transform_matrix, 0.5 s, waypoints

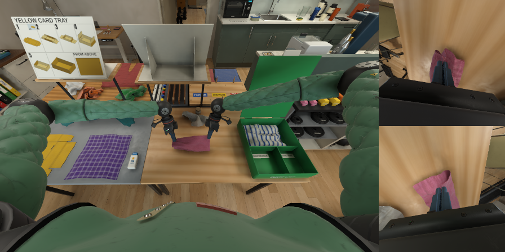R 574 -123 88, -37 18 -91, -93 0 37, 2. L 556 96 87, -36 -21 -91, 93 0 -37, 2. Base. Head 0 52. Camera 140 0 763, 61 0 -79, 0 -100 0
right matrix: -0.068 -0.928 -0.367 0.574 -0.984 0.003 0.176 -0.123 -0.162 0.373 -0.914 0.088; gripper: 0.002
left matrix: -0.074 0.929 -0.363 0.556 0.977 -0.005 -0.211 0.096 -0.198 -0.370 -0.908 0.087; gripper: 0.002
base: 0.000 0.000 0.000
head: 0.002 0.906

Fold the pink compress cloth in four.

right matrix: -0.064 -0.932 -0.357 0.574 -0.985 0.000 0.174 -0.123 -0.162 0.363 -0.918 0.088; gripper: 0.000
left matrix: -0.072 0.933 -0.353 0.557 0.978 -0.005 -0.211 0.097 -0.198 -0.361 -0.911 0.087; gripper: 0.004
head: 0.000 0.905
